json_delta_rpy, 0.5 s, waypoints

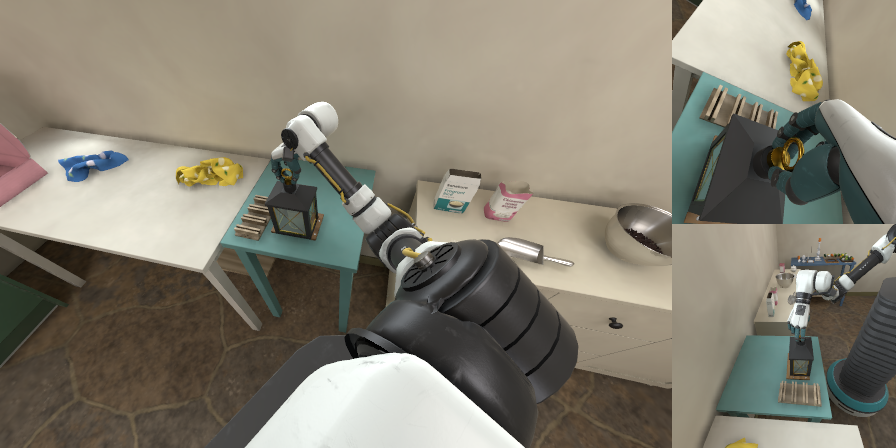R 530 -375 224, -1 -1 -100, 96 28 -1, 17, tips 15 33 123, 24 65 125, 5 63 124, -10 40 62, -21 39 56. Base. Head -47 51. Camera 45 -62 719, 43 -45 -78, -73 -69 0

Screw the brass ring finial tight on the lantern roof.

{"arm": {"position": {"x": 1.6, "y": 1.2, "z": 1.9}, "rotation": {"roll": -0.2, "pitch": -0.8, "yaw": -63.6}, "grip": 0.04, "thumb": {"thumb_x": 1.0, "thumb_y": 8.9, "thumb_z": -2.6}, "index": {"index_x": -1.6, "index_y": -5.8, "index_z": -1.6}, "middle": {"middle_x": 1.2, "middle_y": -3.7, "middle_z": -1.3}, "ring": {"ring_x": 0.1, "ring_y": 1.0, "ring_z": -5.3}, "little": {"little_x": -0.3, "little_y": 2.0, "little_z": -4.0}}}
